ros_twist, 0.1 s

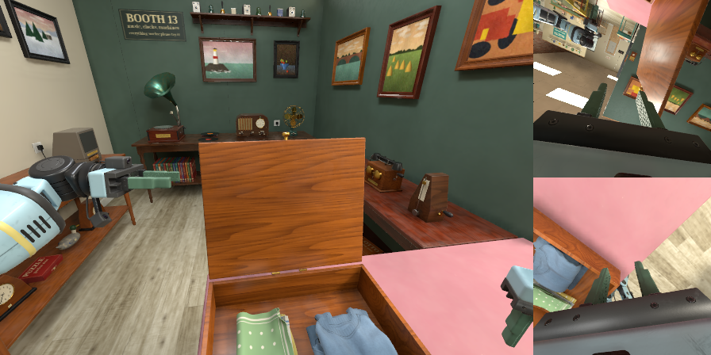R 344 -472 204, 1 1 -100, -61 -79 -1, 42. L 650 111 406, -9 -100 -5, 98 -8 -17, 50. Base. Head -10 22. Camera 200 -16 580, 91 -16 -38, -17 -98 0

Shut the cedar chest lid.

right_twist: {linear: {x: -0.051, y: -0.065, z: -0.001}, angular: {x: 0.04, y: 0.03, z: -0.17}}
right_gripper: {position: 0.042}
left_twist: {linear: {x: 0.073, y: 0.021, z: 0.029}, angular: {x: -0.18, y: 0.23, z: 0.24}}
left_gripper: {position: 0.050}
cmd_vel: {linear: {x: 0.000, y: 0.000}, angular: {z: 0.00}}
head: {pan: 0.00, tilt: 0.00}
